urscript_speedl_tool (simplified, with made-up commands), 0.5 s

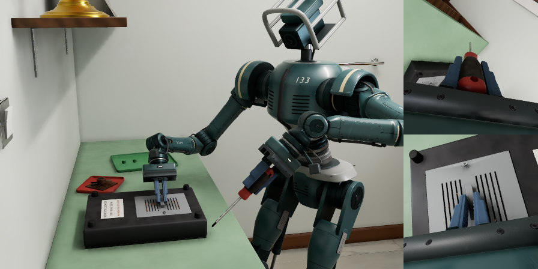R -135 579 1405, 12 74 -67, -98 -1 -19, 11. L 121 399 1052, -70 70 -12, -54 -63 -55, 31. Base. Camera 659, 0 25 97, 100 1 0

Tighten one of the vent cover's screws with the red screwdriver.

right: speedl(in_tool([-0.008, -0.003, 0.003, 0.00, 0.00, 0.00]), a=5)
right: rq_move(255)
left: speedl(in_tool([0.000, 0.000, 0.000, 0.00, 0.00, 0.00]), a=5)
left: rq_move(254)
set_base([0.000, 0.000, 0.000])
